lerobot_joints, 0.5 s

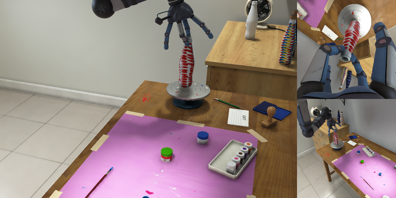R joints -139 -10 132 -13 -104 -68, -227 192 264, -21 25 -94, -77 -64 0, 21, tips 0 -17 146, 90 0 145, 1 19 146, -90 0 145. Torso joints 553. Base. Camera 609 1167 663, -50 -74 -45, -83 56 0
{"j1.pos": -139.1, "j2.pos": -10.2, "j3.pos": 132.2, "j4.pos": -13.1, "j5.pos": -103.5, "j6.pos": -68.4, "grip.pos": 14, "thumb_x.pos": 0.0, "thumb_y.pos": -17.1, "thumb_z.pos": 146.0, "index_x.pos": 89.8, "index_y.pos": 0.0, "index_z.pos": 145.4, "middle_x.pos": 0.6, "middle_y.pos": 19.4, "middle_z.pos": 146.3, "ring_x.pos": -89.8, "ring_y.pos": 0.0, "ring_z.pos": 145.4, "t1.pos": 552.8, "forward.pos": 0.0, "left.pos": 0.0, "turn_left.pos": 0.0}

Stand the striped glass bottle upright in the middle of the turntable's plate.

{"j1.pos": -138.8, "j2.pos": -10.0, "j3.pos": 131.3, "j4.pos": -13.2, "j5.pos": -102.7, "j6.pos": -68.5, "grip.pos": 4, "thumb_x.pos": 0.0, "thumb_y.pos": 5.2, "thumb_z.pos": 132.8, "index_x.pos": 90.4, "index_y.pos": 0.0, "index_z.pos": 144.6, "middle_x.pos": -0.9, "middle_y.pos": -12.4, "middle_z.pos": 126.4, "ring_x.pos": -90.3, "ring_y.pos": 0.0, "ring_z.pos": 144.7, "t1.pos": 552.9, "forward.pos": 0.0, "left.pos": -0.2, "turn_left.pos": 0.0}
